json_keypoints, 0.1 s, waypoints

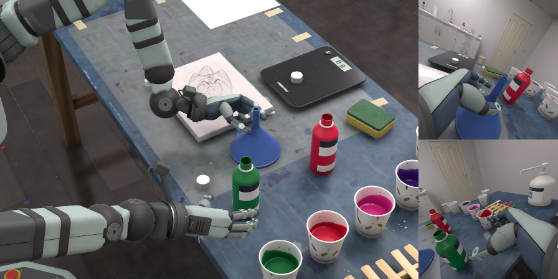R 629 18 143, 20 85 -50, 97 -23 0, 78, tips 13 -6 104, 17 85 106, 4 85 106, -10 85 102. L 605 316 81, 88 -40 -26, -41 -91 0, 25, tips 13 -13 104, 13 -65 105, 5 -37 62, -9 -34 56. Camera 849 -787 1104, -22 69 -69, 96 27 -3
{"right": {"points": [605.7, -83.7, 202.9, 581.6, 29.0, 143.4, 677.3, 6.5, 143.4], "thumb": [12.6, -5.7, 104.4], "index": [17.4, 85.0, 105.6], "middle": [3.5, 85.3, 105.6], "ring": [-10.5, 84.9, 102.2]}, "left": {"points": [499.4, 363.8, 111.9, 595.7, 295.3, 81.0, 614.5, 336.6, 81.2], "thumb": [12.5, -13.1, 104.4], "index": [12.5, -65.5, 105.3], "middle": [5.0, -36.6, 62.3], "ring": [-8.5, -34.2, 55.8]}}

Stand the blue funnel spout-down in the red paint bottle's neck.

{"right": {"points": [606.4, -83.4, 203.1, 581.4, 29.0, 143.5, 677.5, 7.3, 143.6], "thumb": [12.4, -5.8, 104.4], "index": [17.3, 85.0, 105.7], "middle": [3.5, 85.1, 105.6], "ring": [-10.4, 85.1, 102.1]}, "left": {"points": [499.3, 364.0, 111.9, 595.9, 296.1, 81.1, 614.0, 335.9, 81.3], "thumb": [13.0, -16.8, 103.9], "index": [13.1, -60.1, 104.8], "middle": [5.0, -36.6, 62.2], "ring": [-8.6, -34.2, 55.7]}}
